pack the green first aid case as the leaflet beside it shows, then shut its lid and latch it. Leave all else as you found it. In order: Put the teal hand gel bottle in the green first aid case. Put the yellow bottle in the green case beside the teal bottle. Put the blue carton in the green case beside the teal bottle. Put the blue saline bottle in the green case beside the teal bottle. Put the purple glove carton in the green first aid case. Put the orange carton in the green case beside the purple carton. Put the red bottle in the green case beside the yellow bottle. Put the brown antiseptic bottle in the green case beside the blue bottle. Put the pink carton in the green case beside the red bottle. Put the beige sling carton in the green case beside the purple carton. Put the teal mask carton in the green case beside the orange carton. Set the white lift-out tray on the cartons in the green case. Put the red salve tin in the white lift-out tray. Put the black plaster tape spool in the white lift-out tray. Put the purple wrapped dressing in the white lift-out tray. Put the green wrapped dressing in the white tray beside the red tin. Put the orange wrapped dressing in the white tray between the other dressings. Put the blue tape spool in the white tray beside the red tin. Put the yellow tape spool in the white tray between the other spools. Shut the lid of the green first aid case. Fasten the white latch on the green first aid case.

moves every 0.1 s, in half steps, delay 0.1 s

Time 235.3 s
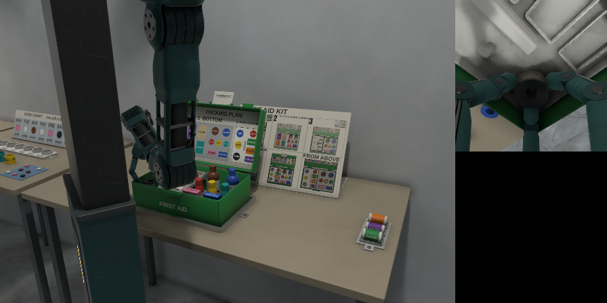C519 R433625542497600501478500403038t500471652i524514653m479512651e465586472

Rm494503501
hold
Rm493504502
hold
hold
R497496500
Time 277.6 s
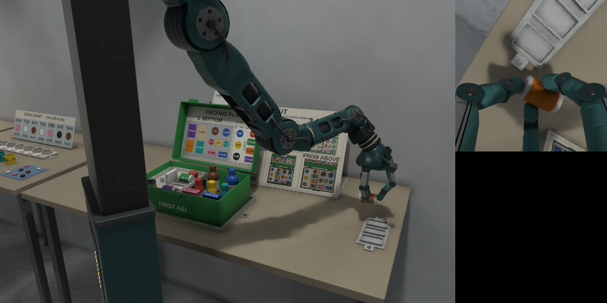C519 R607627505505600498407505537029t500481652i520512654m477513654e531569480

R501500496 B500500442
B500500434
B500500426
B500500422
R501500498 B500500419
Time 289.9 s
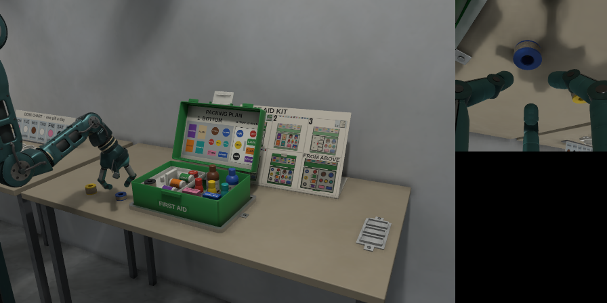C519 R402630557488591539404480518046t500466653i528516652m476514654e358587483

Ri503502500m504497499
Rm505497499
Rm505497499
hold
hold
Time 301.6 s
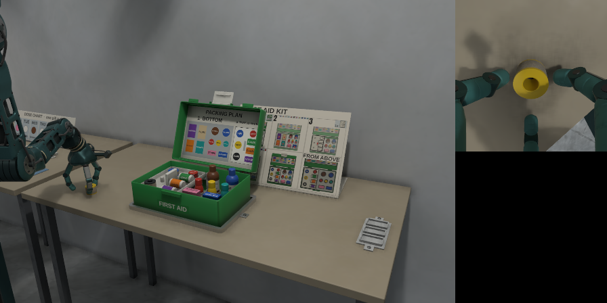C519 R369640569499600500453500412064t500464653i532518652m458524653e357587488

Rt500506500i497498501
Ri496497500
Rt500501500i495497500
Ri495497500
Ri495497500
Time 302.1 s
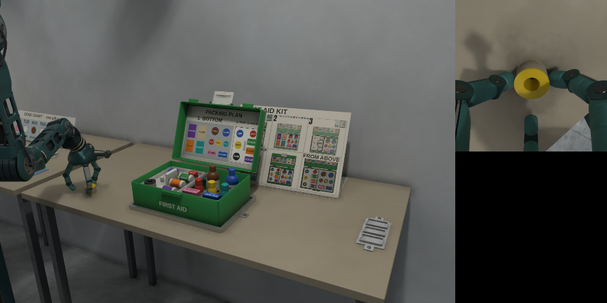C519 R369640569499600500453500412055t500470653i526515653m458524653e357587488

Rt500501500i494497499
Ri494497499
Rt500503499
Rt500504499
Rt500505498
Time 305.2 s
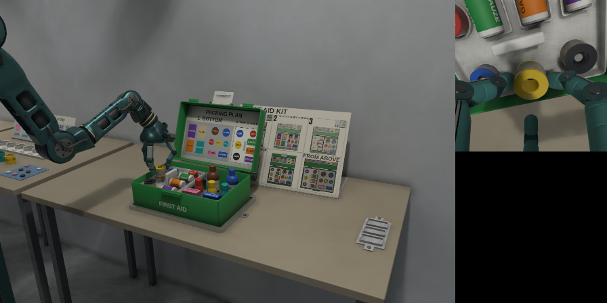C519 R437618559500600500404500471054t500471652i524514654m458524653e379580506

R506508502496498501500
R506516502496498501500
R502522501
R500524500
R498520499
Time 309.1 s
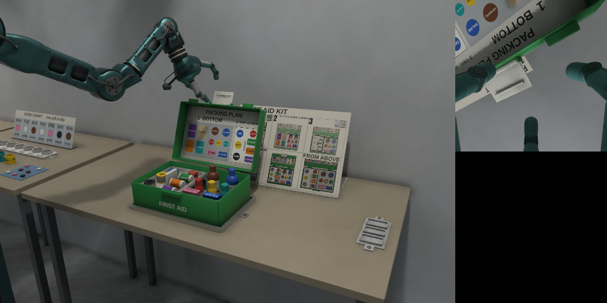C519 R481554593552562559508428569089t500447652i546526652m455526653e412541533

R517482518549570530500
R509488511544568535500
R504490508541566536500
R501494504539564537500
R497498501536564539500
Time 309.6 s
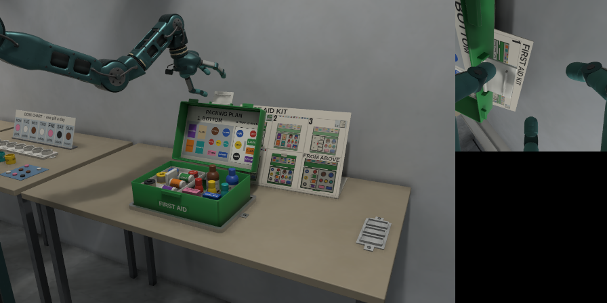C519 R484551596566559547555420523089t500447652i546526652m455526653e414536534

R498498499532566539500
R496502499530566539500
R494504498530566537500
R492508498530566537500
R492508498529564534500
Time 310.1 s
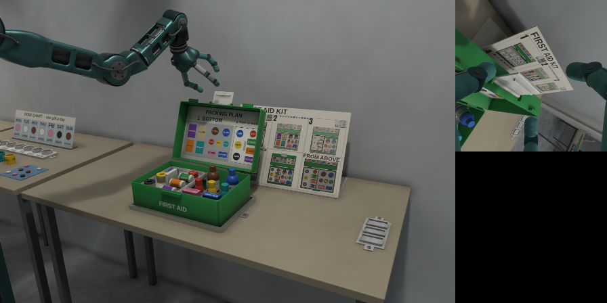C519 R483552595565571526575445462089t500447652i546526652m455526653e416532534

R494508498527562534500
R495510496525562535500
R495510496525562535500
R493510496525560533500
R493512496523558532500
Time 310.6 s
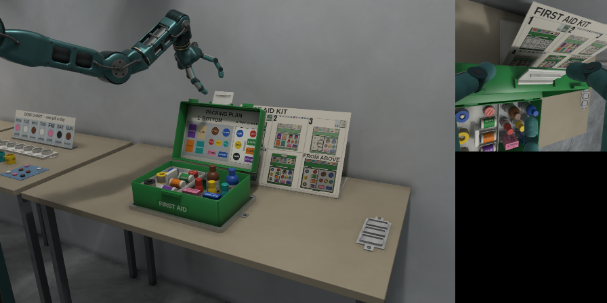C519 R481555595551585511551480416089t500447652i546526652m455526653e417531534

R493512496521556532500
R495512496520556531500
R495516496520554531500
R495518494518552529500
R495520494516550528500
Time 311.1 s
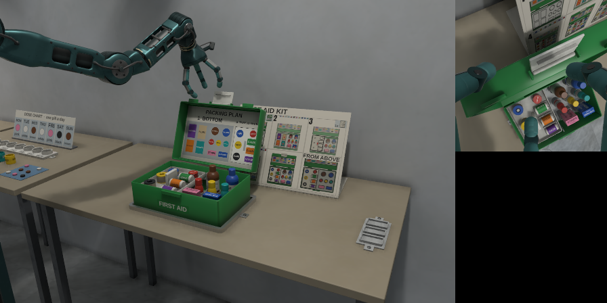C519 R479559594529595507505506400089t500447652i546526652m455526653e417532532

R497518495514548528500
R498522493513548525500
R500526494512544523500
R501538496511536518500
R502546501508526513500
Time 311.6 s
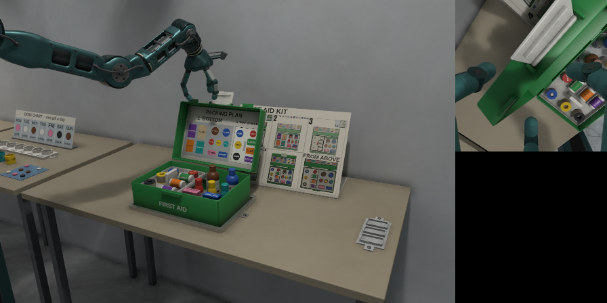C519 R478566592509599512460514410089t500447652i546526652m455526653e418534530

R501556503504516508500
R503554505
R501548503
R500538500
R499522497
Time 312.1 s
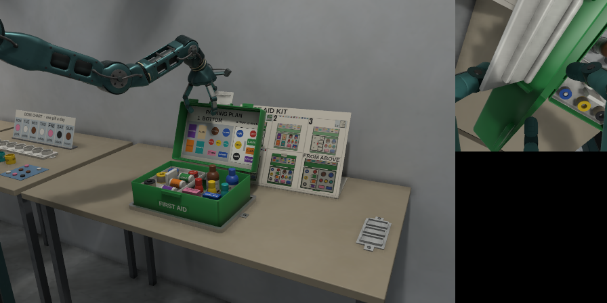C519 R478578593507599513453514413089t500447652i546526652m455526653e416539529

hold
hold
R496494492t500503500i497498500m502499500
R492492487500498500500t500505500i495497500m504498500
R490488480t500501500
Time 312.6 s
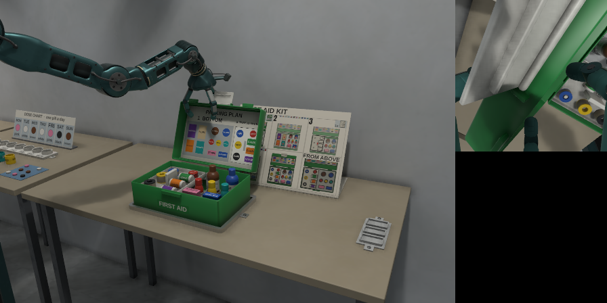C519 R478579592507599513453515413087t500448652i545526652m455526653e416541528

R487486475t500504500i496498500m504498499
R483482467t500509499i490494499m510494498
R480478462t500515498i484491497m517490496
R476476455t500514498i485491497m516491497
R473474447t500496501i507504501m493504502
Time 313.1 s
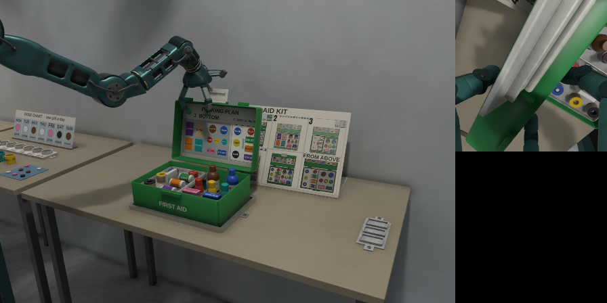C519 R474574584507599513454515413059t500459651i531518651m469518650e414548524

R466476435t500490502
R461478425t500488501
R455484417500500500500t500494500
R452492412
R453502410t500501500
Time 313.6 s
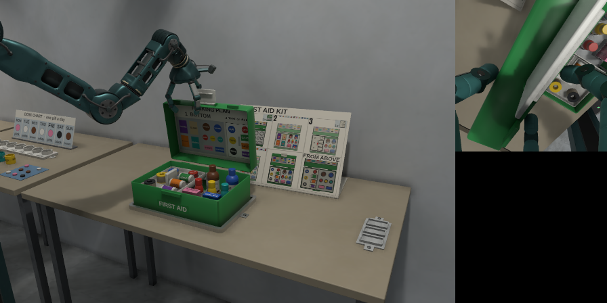C519 R464569566508599514454516413080t500449653i540523652m459524653e409560514

R454512412500500500500t500503500
R455522415503500499500t500504500
R455532415505498497500
R459544418512498495500
R461556423519500491500
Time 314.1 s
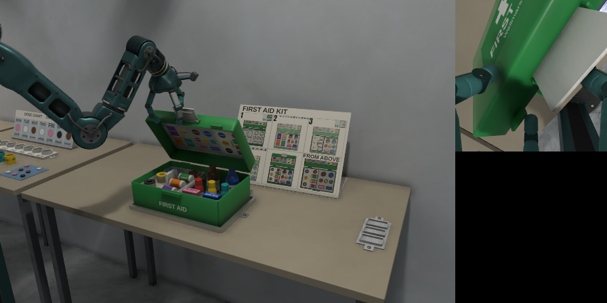C519 R452574543510598517455520413078t500452653i541523652m459524653e399574499

R463566430527500488500
R465574437533500483500
R469578444535500482500
R475576454535500482500
R482568465530500484500
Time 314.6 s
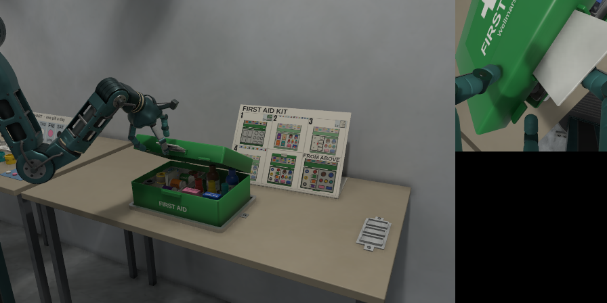C519 R444592527523588543459548422078t500453653i541524652m459524653e366587481

R488562473526500485500
R491554481521500488500
R492546485518500489500
R495538490516500490500
R497532491513500492500
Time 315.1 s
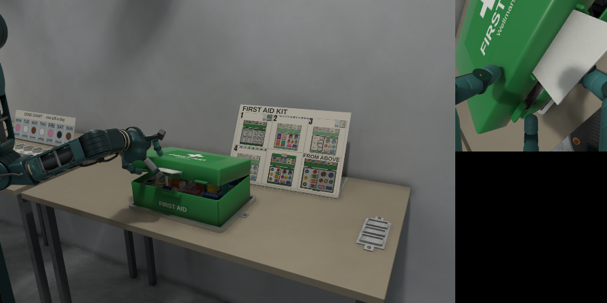C519 R441605522532573560466568435078t500453653i541524652m459524653e351587481

R496528492512500495500
R497526495510498495500
R497524495508498496500
R499520496508500496500
R499518497508500496500
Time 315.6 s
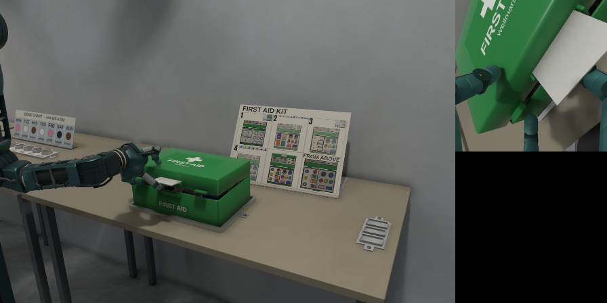C519 R440612520535565567470576442078t500453653i541524652m459524653e349587481

R498516499506500495500
R498514499505500497500
R499510497
R499510497503500499500
R500508500503500497500
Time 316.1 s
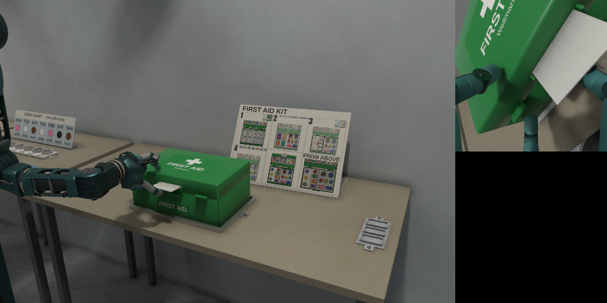C519 R440616520537561570471579446079t500453653i541524652m459524653e349587482

R500506500
hold
hold
hold
R494500486t500505500i496498500m505497499
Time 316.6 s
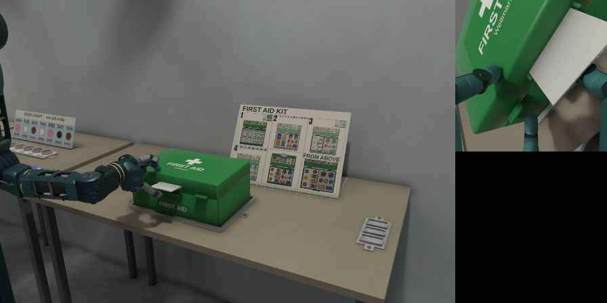C519 R440616520538560571473580447079t500453653i541524652m459524653e349587482

R490498472
R493498462499500502500t500505500i496498500
R502498461497500503500t500499500i496498500m504498500
R510498461494500505500i496498500m504498500
R515500465492500504500i496498500m504498500
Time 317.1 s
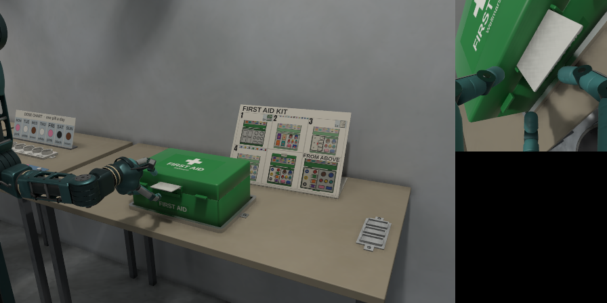C519 R439616511537561570471579446068t500455653i536521652m465520652e351587482

R517508472495500503500i496498500m504498500
R514516481495500503500i496498500m504498500
R511526491i496498500m504498500
R509530497i496498500m504498500
R510532501i496498500m504498500
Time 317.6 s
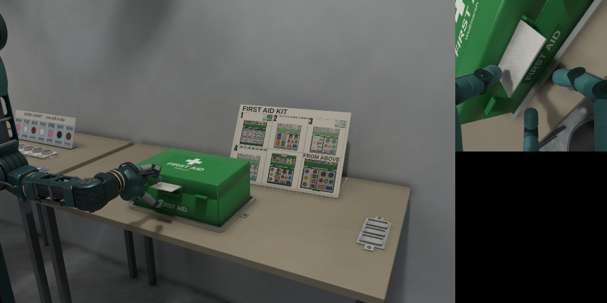C519 R443621506536564568470577443061t500454653i531518652m470517652e356587481

R513526504i496498500m504498500
R515522507i496498500m504498500
R516518509i496498500m504498500
R515516511i496498500m504498500
R515514513i496498500m504498500
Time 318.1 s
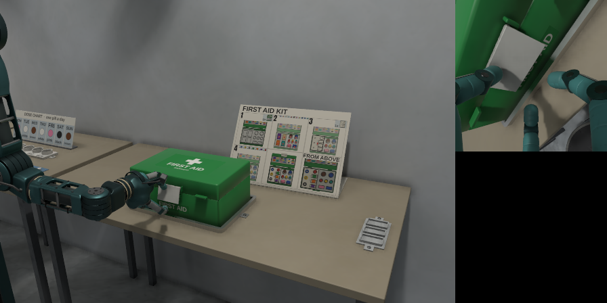C519 R447627508536564568470577443050t500456652i525514652m476514652e359587479

R514512515i496498500m504498500
R512510516i496498500m504498500
R512508516i496498500m504498500
R513506519i496498500m504498500
R517504520i496498500m504498500
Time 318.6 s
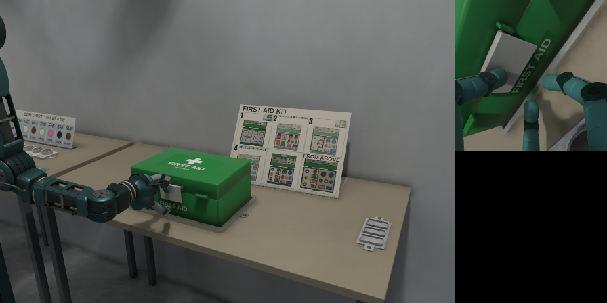C519 R448628510536563568470577444038t500464650i520512652m481511652e361587479

R517504520i496498500m504498500
R518506522497500503500i496498500m504498500
R518506522i496497500m504498500
R518508522i496497500m504498500
R519508521i496497500m504498500
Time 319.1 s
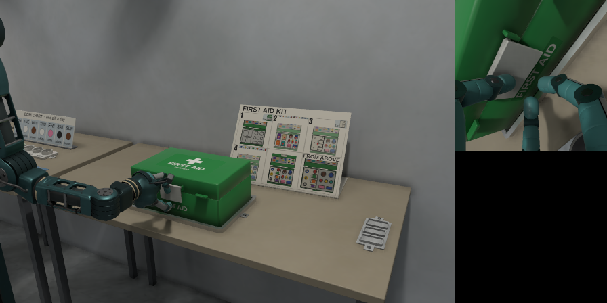C519 R450627512536563569470578445023t500472647i514508653m486508652e363587479

Ri495497500m504498500
Ri495497500m504498500
Ri495497500m504498500
Ri495497500m504498500
Ri495497500m504497500
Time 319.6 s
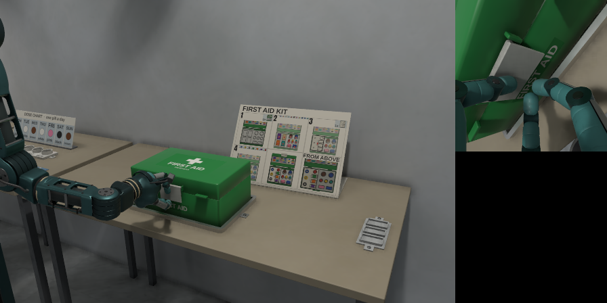C519 R450627512536563569471578445014t500474646i508505653m492505653e363587479

Rm504497500
Rt500491506i497498498m502499499
R509508505t500492506i502501499m498501499
R500506492t500492506i512507499m488507499
R491502476t500492505i520512500m481511500
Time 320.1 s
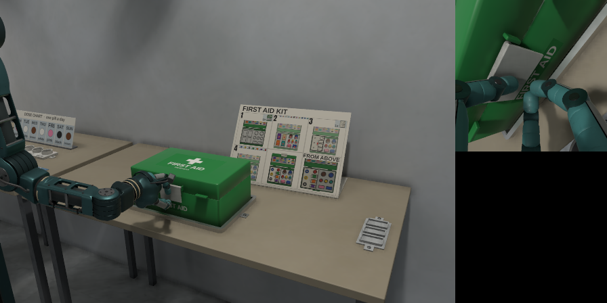C519 R450627511536563569470577444015t500473649i509505653m490506652e363587479

R482494465i520511500m481511500
R478482464
R481468469
R488458477
R494454486
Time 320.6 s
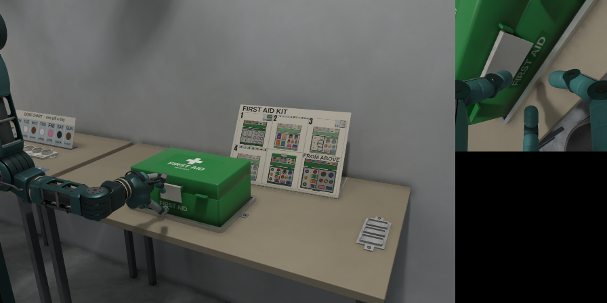C519 R446622503536564568470576443049t500467653i528516653m472516652e360587479

R497454491
R495454490
R493452489
R493452489
R495456490
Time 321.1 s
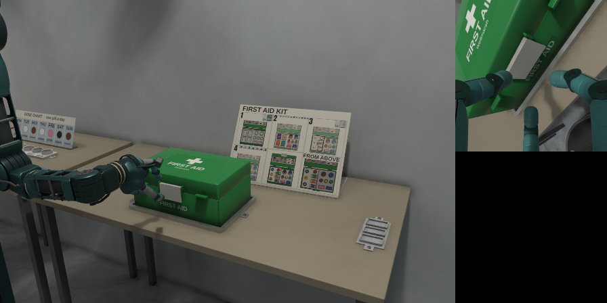C519 R444609500536565567469576443049t500467653i528516653m471516652e359587479

R496462492
R499476496
R501490498
hold
hold
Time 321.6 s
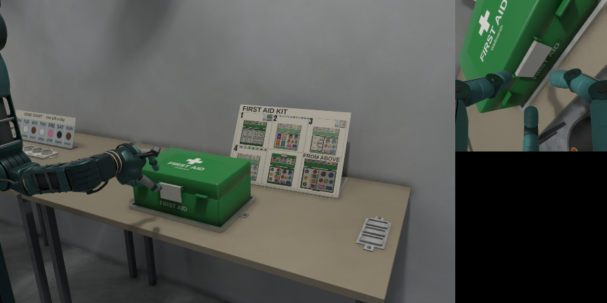C519 R444604499535565568469576443049t500467653i528516653m471516652e359587479

hold
hold
hold
hold
hold
